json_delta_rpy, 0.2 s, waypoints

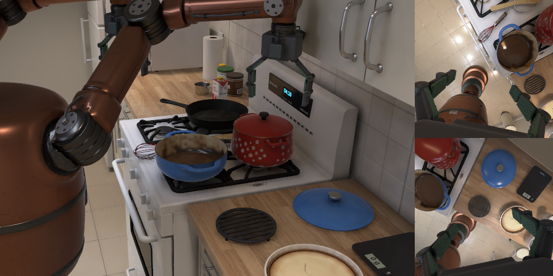R 475 -561 1304, 0 0 -100, 0 -100 0, 137. L 509 -40 1300, 0 0 -100, 0 -100 0, 136. Camera -757 -950 1758, 82 40 -41, 44 -90 1

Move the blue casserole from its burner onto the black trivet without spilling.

{"right": {"position": {"x": -0.3, "y": 7.2, "z": -10.4}, "rotation": {"roll": 2.5, "pitch": -0.3, "yaw": -1.5}, "grip": 0.70}, "left": {"position": {"x": 10.6, "y": 1.8, "z": -9.3}, "rotation": {"roll": -2.9, "pitch": -1.0, "yaw": -0.5}, "grip": 0.70}}
